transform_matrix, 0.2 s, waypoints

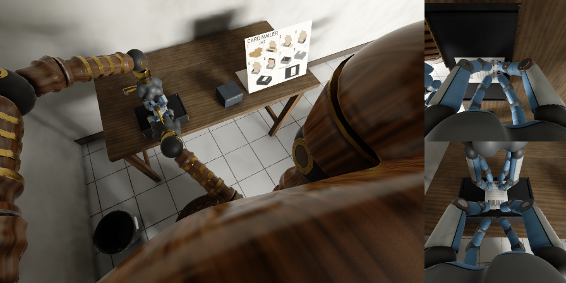R 610 -35 923, 82 -5 -58, -45 -68 -58, 39, tips 0 -29 178, 28 0 178, 0 29 178, -29 0 178. L 744 -43 894, 0 -1 -100, 75 66 0, 30, tips 0 24 178, 24 0 178, -1 -26 179, -24 -1 179. Base. Camera 89 -28 1682, 37 -20 -91, -47 -88 0
right matrix: 0.358 -0.453 0.816 0.610 -0.735 -0.676 -0.053 -0.035 0.576 -0.581 -0.575 0.923; gripper: 0.039; thumb: 0.000 -0.029 0.178; index: 0.028 0.000 0.178; middle: 0.000 0.029 0.178; ring: -0.029 0.000 0.178
left matrix: -0.658 0.753 0.004 0.744 0.753 0.658 -0.006 -0.043 -0.007 -0.001 -1.000 0.894; gripper: 0.030; thumb: 0.000 0.024 0.178; index: 0.024 0.000 0.178; middle: -0.001 -0.026 0.179; ring: -0.024 -0.001 0.179
base: 0.000 0.000 0.000

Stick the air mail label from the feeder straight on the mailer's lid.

right matrix: 0.356 -0.455 0.817 0.576 -0.734 -0.677 -0.057 -0.032 0.578 -0.579 -0.574 0.949; gripper: 0.059; thumb: 0.000 -0.039 0.179; index: 0.040 0.000 0.179; middle: 0.000 0.039 0.179; ring: -0.039 0.000 0.179
left matrix: -0.658 0.753 0.000 0.741 0.753 0.658 -0.004 -0.043 -0.003 -0.003 -1.000 0.890; gripper: 0.034; thumb: 0.000 0.026 0.179; middle: 0.000 -0.027 0.180; ring: -0.027 0.000 0.180
